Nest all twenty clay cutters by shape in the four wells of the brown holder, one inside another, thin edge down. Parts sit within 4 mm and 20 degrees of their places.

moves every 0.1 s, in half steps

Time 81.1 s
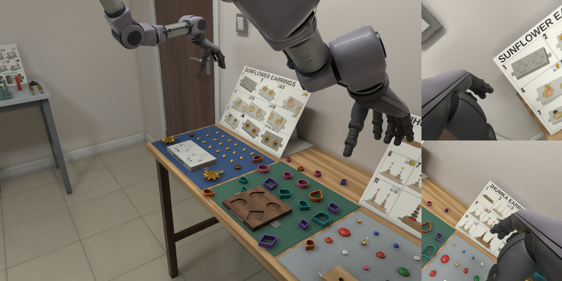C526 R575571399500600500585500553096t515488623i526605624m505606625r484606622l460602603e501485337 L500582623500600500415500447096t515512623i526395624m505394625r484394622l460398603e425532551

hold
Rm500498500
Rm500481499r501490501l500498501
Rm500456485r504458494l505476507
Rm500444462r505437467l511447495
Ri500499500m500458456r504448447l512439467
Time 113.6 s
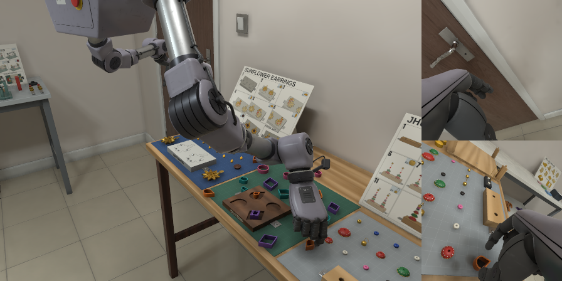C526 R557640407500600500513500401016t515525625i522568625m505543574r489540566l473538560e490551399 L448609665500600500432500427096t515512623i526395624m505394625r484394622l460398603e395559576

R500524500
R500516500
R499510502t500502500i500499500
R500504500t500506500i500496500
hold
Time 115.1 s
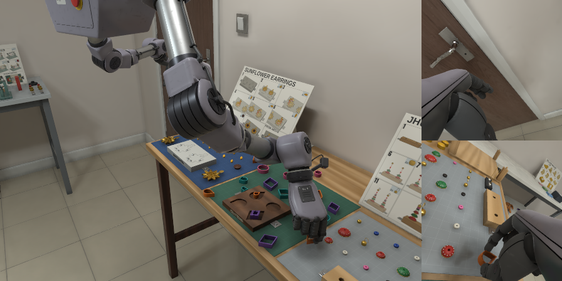C526 R557637408500600500517500402007t514531624i522564626m505543570r489540562l473538556e490550398 L448609665500600500432500427096t515512623i526395624m505394625r484394622l460398603e395559576

R488472524500462500500
R483482533500446500500
R478490539500436500500
R477494541500434500500
R479498542500432500500
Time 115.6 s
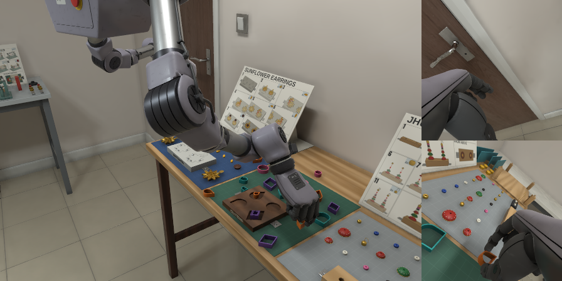C526 R552633417500600500565499424007t514531624i522564626m505543569r489540562l473539556e481546392 L448609665500600500432500427096t515512623i526395624m505394625r484394622l460398603e395559576

R479498542502430501500
R480498540502432501500
R480498540500432500500
R477500543501432498500
R479500542503432500500
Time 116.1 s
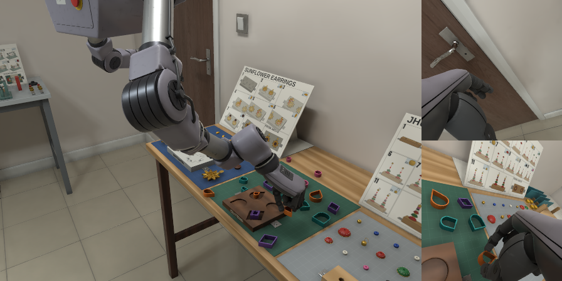C526 R546633429500600499597500477007t514531624i522564626m505543569r489540562l473539556e472541387 L448609665500600500432500427096t515512623i526395624m505394625r484394622l460398603e395559576

R478498539502432501500
R481498539502432501500
R480500540502432501500
R480500540502432501500
R480500540503432500500
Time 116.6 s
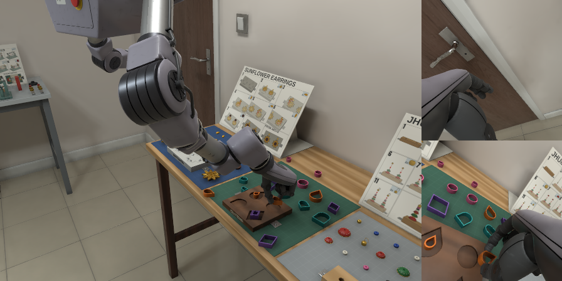C526 R541632439500600499594500534007t514531624i522564626m505543569r489540562l473539556e473536383 L448609665500600500432500427096t515512623i526395624m505394625r484394622l460398603e395559576

R480500540502432501500
R481502539502434501500
R484500539502438501500
R484500536500440500500
R481500539500436500500
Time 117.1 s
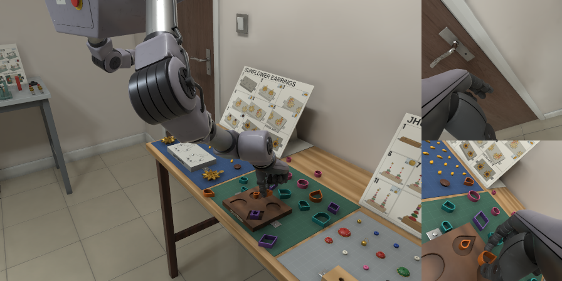C526 R535633450501600500554500584007t514531624i522564626m505543569r489540562l473539556e477536383 L448609665500600500432500427096t515512623i526395624m505394625r484394622l460398603e395559576

R480500540499434502500
R480500540499432502500t502504499r500501499
R484500536500442503500
R487500525500456503500
R493500512500476503500
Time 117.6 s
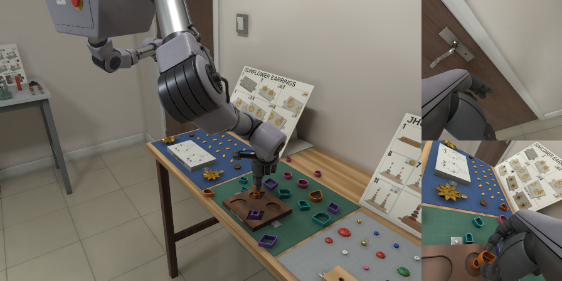C526 R531633459500600500507500600007t515531624i522564626m505543569r488541561l473539556e488536385 L448609665500600500432500427096t515512623i526395624m505394625r484394622l460398603e395559576

hold
R501500498500498500500
hold
R500500500
R501506498502498501500
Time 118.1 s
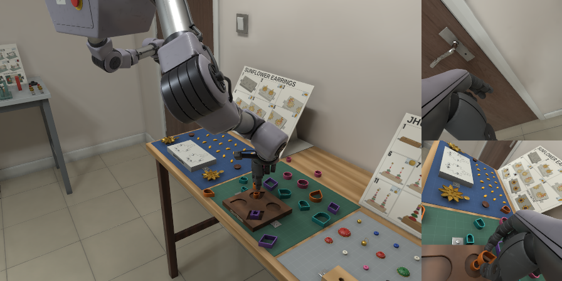C526 R531633459500600500505500600007t515531624i522564626m505543569r488541561l473539556e489536385 L448609665500600500432500427096t515512623i526395624m505394625r484394622l460398603e395559576

R501516496502494501500
R501520496502494501500
R500518500
R499516502
R500514500
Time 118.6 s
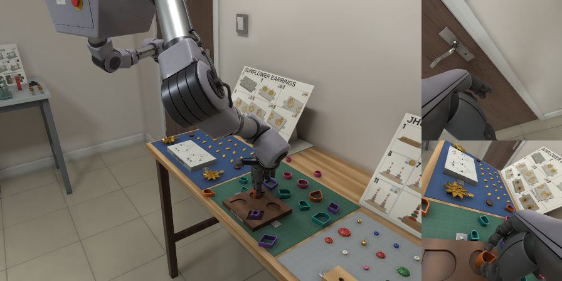C526 R531638459499600501502499600007t515531624i522564626m505543569r488541561l473539556e489539388 L448609665500600500432500427096t515512623i526395624m505394625r484394622l460398603e395559576

R500514500
R502514501
R502512501500498500500
R502510501
R499506502500498500500
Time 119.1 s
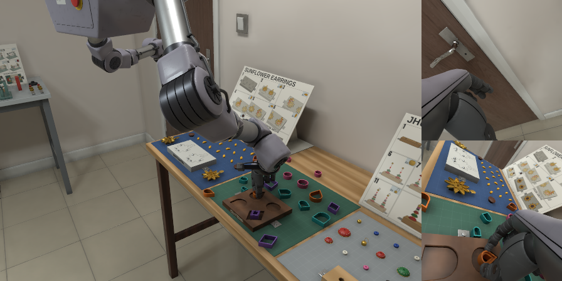C526 R531641459499600502501498600007t515531624i522564626m505543569r488541561l473539556e488542390 L448609665500600500432500427096t515512623i526395624m505394625r484394622l460398603e395559576

hold
R500500500
hold
Rt500504499
hold
hold
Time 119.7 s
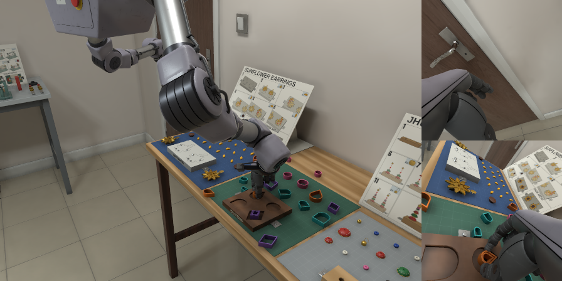C526 R531641459499600502501498600007t515531624i522564626m505543569r488541561l473539556e488543390 L448609665500600500432500427096t515512623i526395624m505394625r484394622l460398603e395559576

Rt500502500i500498500
Rt501500500i500501500
Rt501499500
hold
Rt500499500i500501500
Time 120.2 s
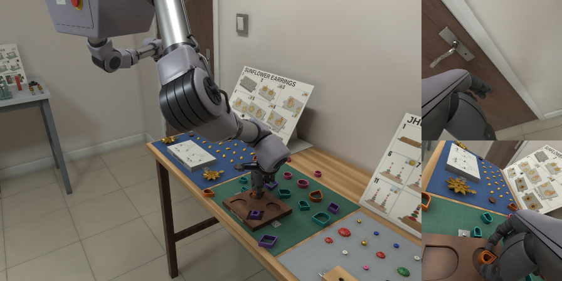C526 R531641459499600502501498600009t516530625i522565626m505543569r488541561l473539556e488543390 L448609665500600500432500427096t515512623i526395624m505394625r484394622l460398603e395559576

Rt500498500i500502500
Rt500496500i500504500
Ri500503500
Rt500496500i500501500
Rt500497500
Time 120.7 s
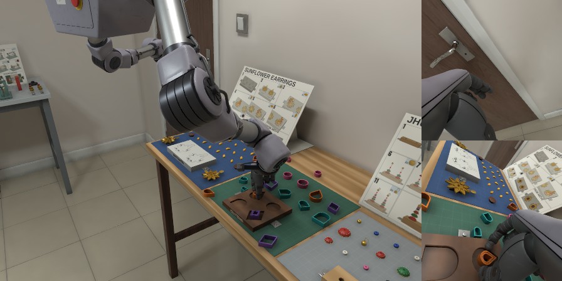C526 R531641459499600502501498600014t516526625i522569626m505543569r488541561l473539556e488543390 L448609665500600500432500427096t515512623i526395624m505394625r484394622l460398603e395559576

R500492500
R500480500
R493470499500502500500t500496500i500503500m500500502r500499502l500500501
R482468503500506500500m500500503r500499503l500499502
R454474509500516500500t499498500m500500504r500499504l500499503
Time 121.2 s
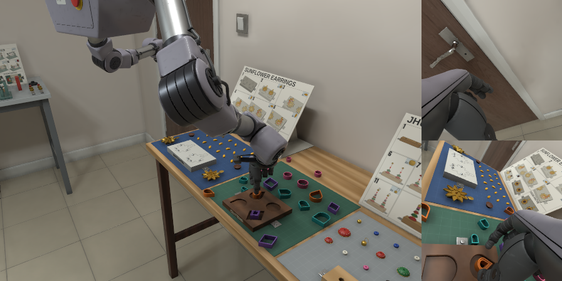C526 R528635459499600501504499600020t515522624i523570626m505543572r489540563l473538557e488538386 L448609665500600500432500427096t515512623i526395624m505394625r484394622l460398603e395559576

R428482516500524500500
R407490519500530500500m500500502r500500502
R403500521498534499500l500500501
R403510521498534499500
R404516520498532499500
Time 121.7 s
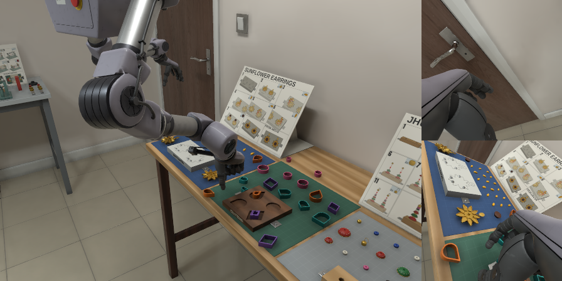C526 R503634464500600501533499594020t515522624i523571626m505543574r489540566l473538559e452543392 L448609665500600500432500427096t515512623i526395624m505394625r484394622l460398603e395559576

R419518517498528499500
R443516513500520500500
R468510507500510500500
hold
hold
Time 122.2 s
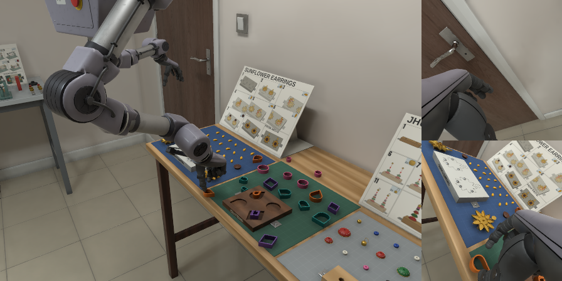C526 R493637467500600500545500590020t515522624i523571626m505543574r489540566l473538560e431543404 L448609665500600500432500427096t515512623i526395624m505394625r484394622l460398603e395559576

hold
R500502500
R500514500500502500500
R500528500
R500530500
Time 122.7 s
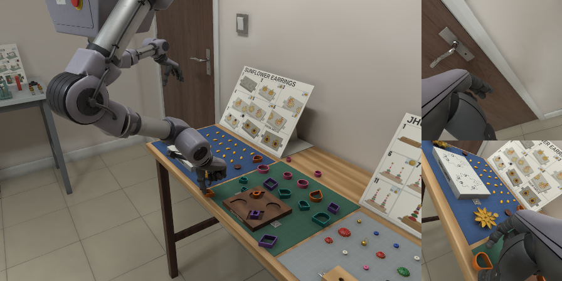C526 R493641467500600500545500589020t515522624i523571626m505543574r489540566l473538560e431544405 L448609665500600500432500427096t515512623i526395624m505394625r484394622l460398603e395559576

R500524500
R500516500
R500510500t501502500i500497500
Rt500505500i499494500
Rt500505500
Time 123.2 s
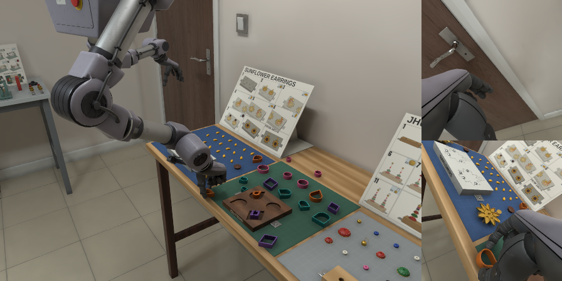C526 R493644467500600500545500589015t515525624i522567626m505543574r489540566l473538560e432546406 L448609665500600500432500427096t515512623i526395624m505394625r484394622l460398603e395559576

R500500500t500505500i499494500
Rt500505500i499494500
Rt501503499i500495498m500500499r500500499l500500499
R500498500m500500498r500500498l500500498
R498484499t501503499i500496498m500500497r500500497l500500497
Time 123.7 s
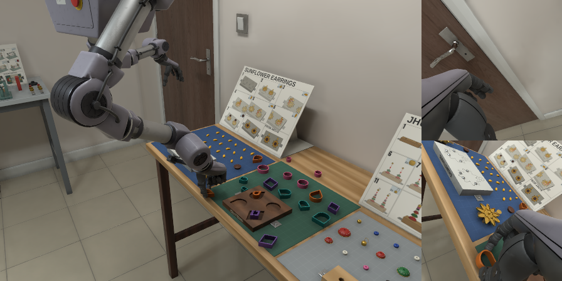C526 R493643467500600500545500589013t515526624i522564625m505543573r489540564l473538558e432546406 L448609665500600500432500427096t515512623i526395624m505394625r484394622l460398603e395559576

R500468500500498500500i500497499m500500497
R508462499500492500500
R521464496500484500500
R544470490500466500500m500500499r500501499l500501499
R564476488500450500500
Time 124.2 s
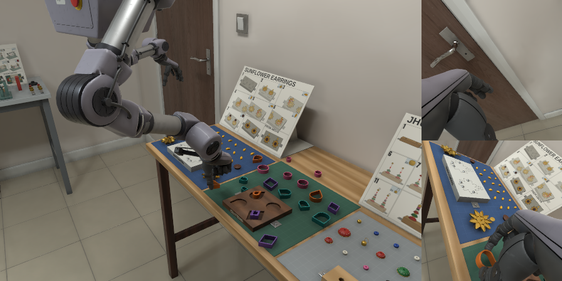C526 R497635466500600500533500594013t515526624i522564625m505543570r489540563l473538556e440543398 L448609665500600500432500427096t515512623i526395624m505394625r484394622l460398603e395559576

R577482485500442500500
R577490485500440503500
R577496485500438503500
R578498487500438500500
R578500487500438500500
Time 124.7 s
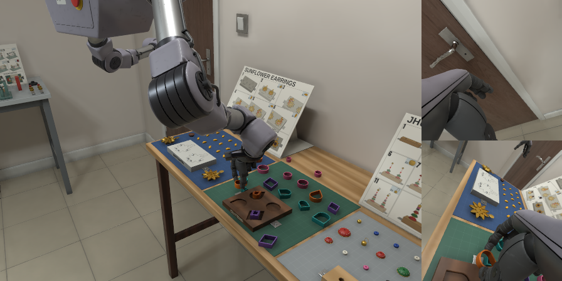C526 R519633461501600500472500596013t515526624i522564625m505543570r489541562l473539556e484539386 L448609665500600500432500427096t515512623i526395624m505394625r484394622l460398603e395559576

R574502486499440502500
R560500490499454502500
R538500495502470501500
R515500497500486500500
hold
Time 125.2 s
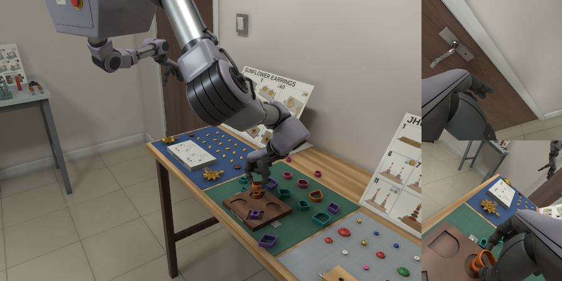C526 R531633460500600500444500583013t515526624i522564625m505543570r489541562l473539556e500540392 L448609665500600500432500427096t515512623i526395624m505394625r484394622l460398603e395559576

R501502498499500502500
R500502500
hold
hold
R499510502497506497500
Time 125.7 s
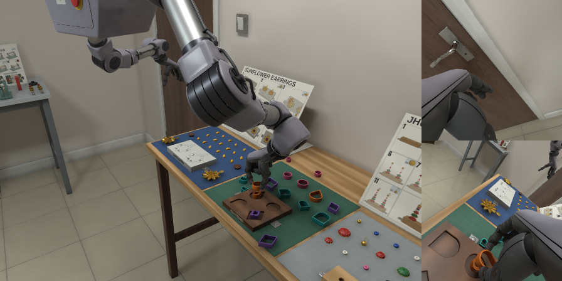C526 R531633459500600500444500583013t515526624i522564625m505543570r489541562l473539556e500541393 L448609665500600500432500427096t515512623i526395624m505394625r484394622l460398603e395559576

R500520503495512496500
R499522504
R500518503498504499500
R500516500
R498514499
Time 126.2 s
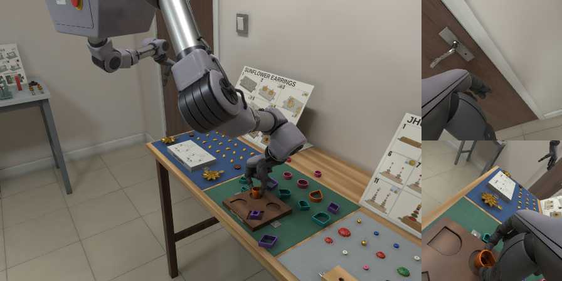C526 R530638460501600497449503586013t515526624i522564625m505543570r489541562l473539556e496545395 L448609665500600500432500427096t515512623i526395624m505394625r484394622l460398603e395559576

R500514500500498500500
R501514498500496500500
R500512500500496500500
R498508499500496500500
R500504500
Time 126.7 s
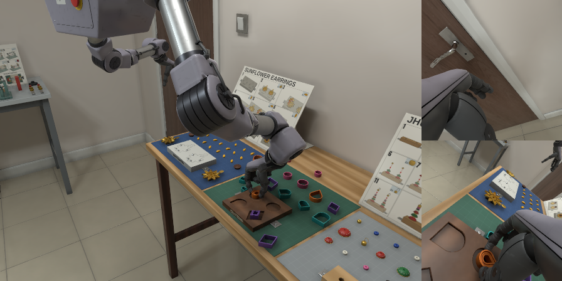C526 R530641460501600498446503584013t515526624i522564625m505543570r489541562l473539556e495548398 L448609665500600500432500427096t515512623i526395624m505394625r484394622l460398603e395559576

hold
Rt500504499
hold
hold
Rt500502500i500499500
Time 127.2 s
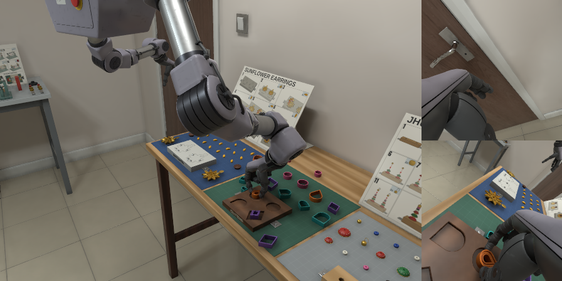C526 R531641460501600498446503584012t514526624i522565625m505543570r489541562l473539556e495548398 L448609665500600500432500427096t515512623i526395624m505394625r484394622l460398603e395559576

Rt501500500i500499500
Rt500499500i500501500
Rt500499500
Rt500499500i500502500
Rt500498500
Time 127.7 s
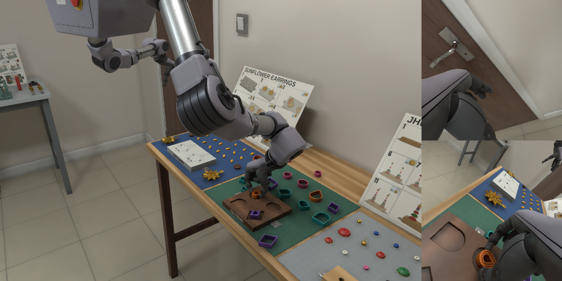C526 R531641460501600498446503584015t514524624i522565625m505543570r489541562l473539556e495548398 L448609665500600500432500427096t515512623i526395624m505394625r484394622l460398603e395559576

Rt500497500i500504500
Ri500505500
hold
Ri500504500
R500492500
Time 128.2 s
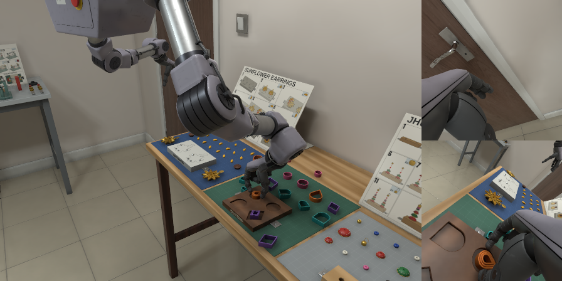C526 R530641460501600498446503584020t514522624i523570625m505543570r489541562l473539556e495548398 L448609665500600500432500427096t515512623i526395624m505394625r484394622l460398603e395559576

R500480500
R502472507t500497500i500503500m500500502r500500502l500500501
R504470521t501497500m500500503r500499503l500499503
R508472550m500500504r500499503
R514476587r500499502
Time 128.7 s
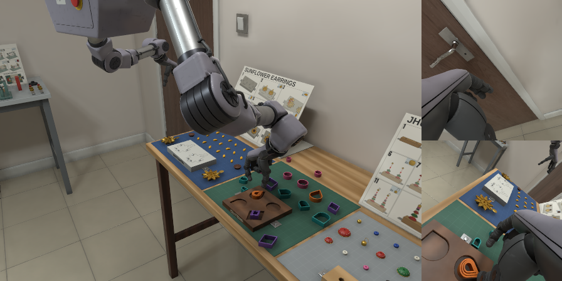C526 R532634467501600498446503584024t515519624i523574625m505543573r489540565l473538558e496547397 L448609665500600500432500427096t515512623i526395624m505394625r484394622l460398603e395559576

R517482612502500501500l500500501
R521492623r500500501l500500501
R522502621502498501500
R519508622
R519512625
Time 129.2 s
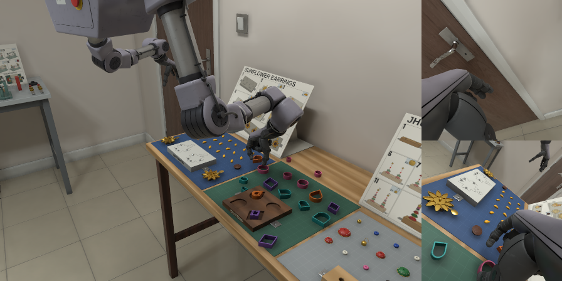C526 R537633497500600499445501584024t515519624i523574625m505543574r489540566l473538559e493566428 L448609665500600500432500427096t515512623i526395624m505394625r484394622l460398603e395559576

R519516622501500498500
R518516608
R513514573
R507510542500498500500
hold
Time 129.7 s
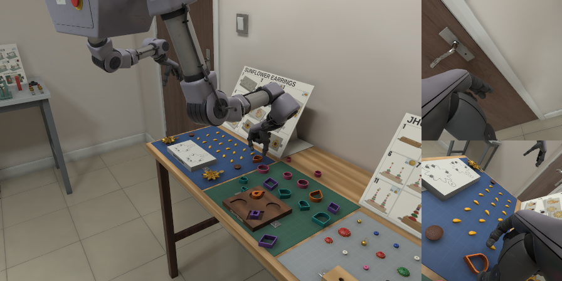C526 R540637520500600499445500583024t515519624i523574625m505543574r489540566l473538559e495570455 L448609665500600500432500427096t515512623i526395624m505394625r484394622l460398603e395559576

R500500503
hold
hold
R501514498
R501528498501500498500
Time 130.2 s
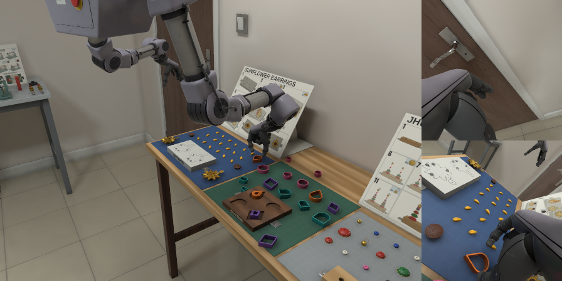C526 R541639521500600500444500583024t515519624i523574625m505543574r489540566l473538559e495570456 L448609665500600500432500427096t515512623i526395624m505394625r484394622l460398603e395559576

R500530500
R500524500
R500516500
R500510500t500502500
Rt500505500i500496500
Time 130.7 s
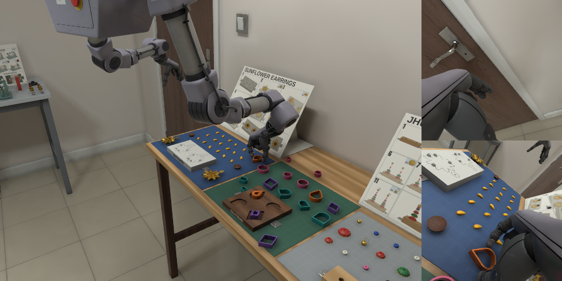C526 R541644521501600500444500583024t515520624i523574625m505543574r489540566l473538559e495569458 L448609665500600500432500427096t515512623i526395624m505394625r484394622l460398603e395559576

hold
Rt500505500
Rt500504500i500497500
Rt500504500i500496500
Rt500502500i500498500
Rt500502499m500500498r500500498l500500498
R500498500t501505499i500496499m500500497r500500497
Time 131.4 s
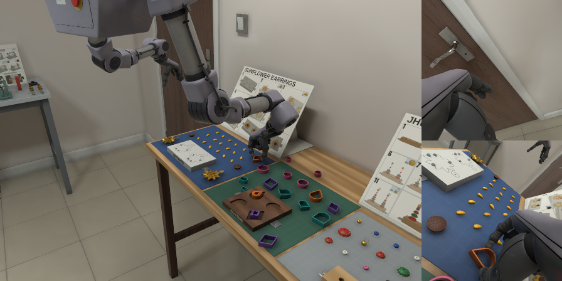C526 R541644521501600500444500583017t515524625i523570626m505543573r489540566l473538559e495569458 L448609665500600500432500427096t515512623i526395624m505394625r484394622l460398603e395559576

R500484500l500500497
R500468497500502500500m500500497r500501498
R498462493500508500500
R499464489502518501500
R496474476500536500500
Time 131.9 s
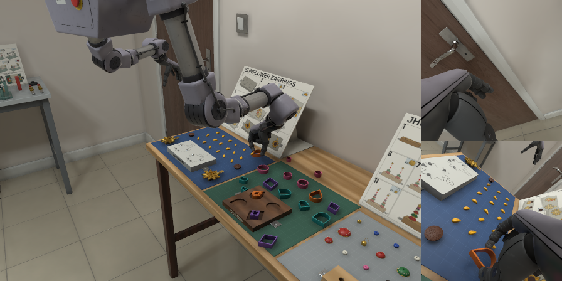C526 R540637520501600500448500585016t515525624i523570625m505543569r489541562l473538556e493570452 L448609665500600500432500427096t515512623i526395624m505394625r484394622l460398603e395559576

R495482465500552500500
R490492458500560500500
R490494458502564501500
R492496460502566501500
R491498457500566500500
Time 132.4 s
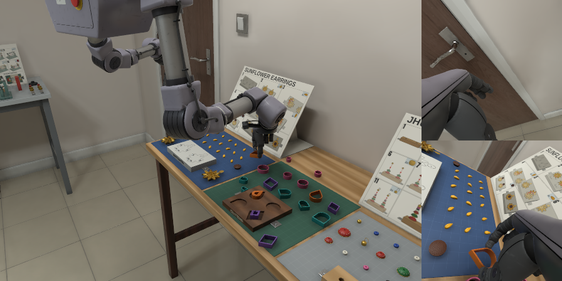C526 R539633510500600500496500600016t515525624i523570625m505543569r489541562l473538556e480570434 L448609665500600500432500427096t515512623i526395624m505394625r484394622l460398603e395559576

R490500458501566498500
R490500458500566497500
R492498460498564499500
R491498457500566500500
R491500457498564499500
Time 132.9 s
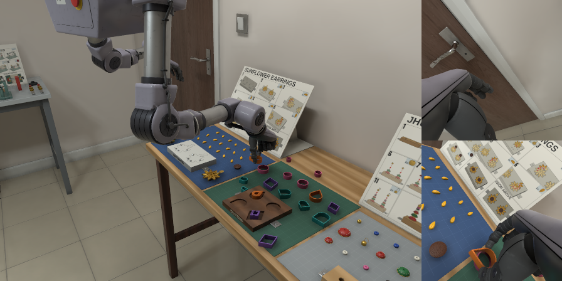C526 R537632498500600501560500580016t515525624i523570625m505543569r489541562l473538556e462568427 L448609665500600500432500427096t515512623i526395624m505394625r484394622l460398603e395559576

R491502457498566499500
R492502460498566499500
R492500460498566499500
R490500458498566499500
R490502458498564499500
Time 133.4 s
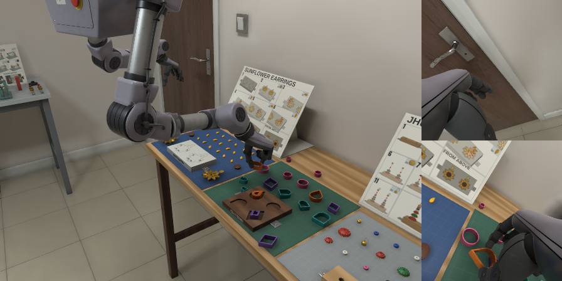C526 R534632486500600501595500532016t515525624i523570625m505543569r489541562l473538556e449565429 L448609665500600500432500427096t515512623i526395624m505394625r484394622l460398603e395559576

R491504457497566500500
R493502458497566500500
R493502458498566499500
R493502458497564500500
R491502457499566502500
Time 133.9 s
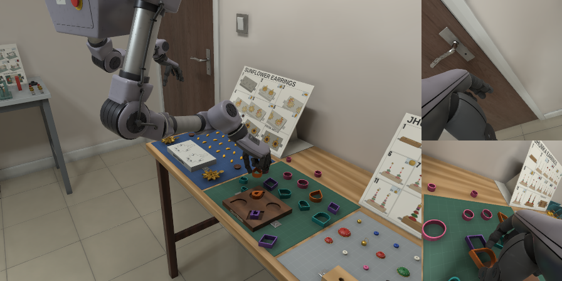C526 R532632476500600501598500478016t515525624i523570625m505543569r489541562l473538556e446565432 L448609665500600500432500427096t515512623i526395624m505394625r484394622l460398603e395559576

R491502457499568502500
R491502457499568502500
R493502458497566500500
R491502457497566500500
R492502460499562502500
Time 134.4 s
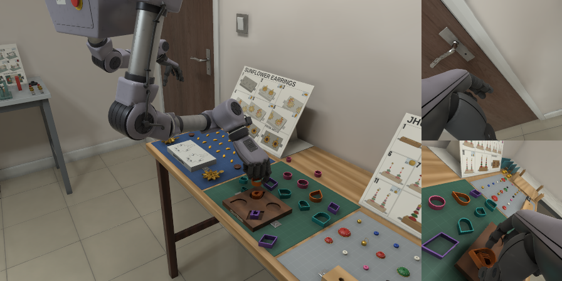C526 R530632463501600501562500422016t515525624i523570625m505543569r489541562l473538556e450567434 L448609665500600500432500427096t515512623i526395624m505394625r484394622l460398603e395559576

R494502469497548503500
R496502479497534503500
R498502490499518502500
hold
R497502500499500502500
